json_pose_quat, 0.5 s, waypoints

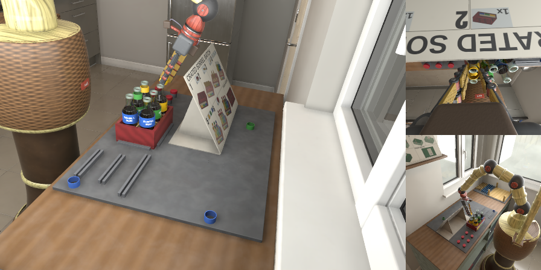R 511 0 216, -43 4 -90, -10 -100 0, 30. Base. Camera 747 -1034 649, -7 84 -53, 99 14 9
{"arm": {"position": [0.511, 0.000, 0.216], "rotation": [0.012, -0.974, 0.047, 0.221], "gripper": 0.030}, "base": [0.000, 0.000, 0.000]}

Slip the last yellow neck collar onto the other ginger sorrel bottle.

{"arm": {"position": [0.504, 0.000, 0.207], "gripper": 0.025}}
